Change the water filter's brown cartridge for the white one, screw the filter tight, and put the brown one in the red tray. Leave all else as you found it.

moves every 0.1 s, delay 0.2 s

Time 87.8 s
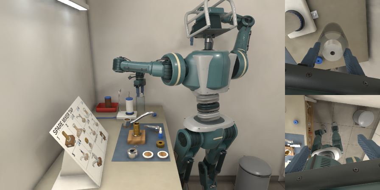C517 R602511587500600500595500531110e672477567 L494606592500600500552500586055e464536525

L500500500500500500460
L500500500500500500460
L500500500500500500460
L500500500500500500490
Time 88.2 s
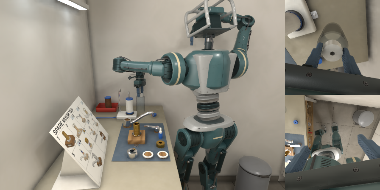C517 R602511587500600500595500531110e672477567 L494606592500600500552500586042e464536525

L500500500500500500490
L500500500500500500490
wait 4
L500489500
L500476500
L500462500
L500453500
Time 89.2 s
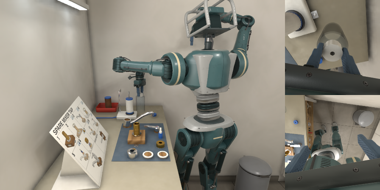C517 R602511587500600500595500531110e672477567 L494603592500600500552500586041e464534524

L500448501
L500447501e503478498
L501448500e505476500
L500446499
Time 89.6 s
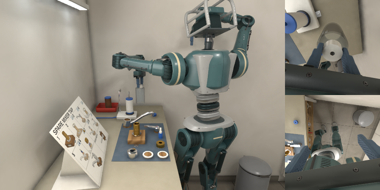C517 R602511587500600500595500531110e672477566 L493582592500600500551500586041e465526523

L496448496
L492453490
L484465479
L476476468
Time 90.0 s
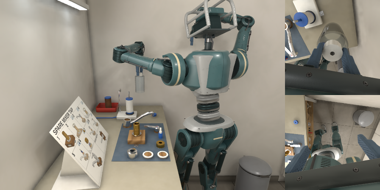C517 R602511587500600500595500531110e672478566 L493559591500600500552500586041e466518521

L471488461500499500500
L470498460
L473509464
L478518471
